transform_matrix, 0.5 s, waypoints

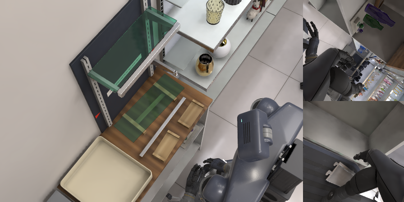R 179 -78 277, 8 13 -99, 99 -11 6, 96, tips 54 -26 112, 22 105 124, 4 124 124, -14 117 118, -28 85 109. L 228 62 624, 2 -79 61, -37 56 74, 48, tips 15 -15 124, 21 -79 125, 4 -78 125, -12 -79 122, -28 -81 109. Base. Camera 29 594 2528, 30 -34 -89, -81 -58 -5
right matrix: 0.104 0.991 0.079 0.179 0.985 -0.114 0.133 -0.078 0.141 0.064 -0.988 0.277; gripper: 0.096; thumb: 0.054 -0.026 0.112; index: 0.022 0.105 0.124; middle: 0.004 0.124 0.124; ring: -0.014 0.117 0.118; little: -0.028 0.085 0.109
left matrix: 0.930 -0.367 0.021 0.228 0.240 0.563 -0.791 0.062 0.278 0.741 0.612 0.624; gripper: 0.048; thumb: 0.015 -0.015 0.124; index: 0.021 -0.079 0.125; middle: 0.004 -0.078 0.125; ring: -0.012 -0.079 0.122; little: -0.028 -0.081 0.109
base: 0.000 0.000 0.000

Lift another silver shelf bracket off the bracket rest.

right matrix: 0.104 0.991 0.079 0.179 0.985 -0.114 0.133 -0.078 0.140 0.064 -0.988 0.273; thumb: 0.053 -0.029 0.109; index: 0.023 0.110 0.123; middle: 0.004 0.134 0.118; ring: -0.015 0.129 0.111
left thumb: 0.015 -0.015 0.125; index: 0.022 -0.078 0.125; ring: -0.012 -0.078 0.122
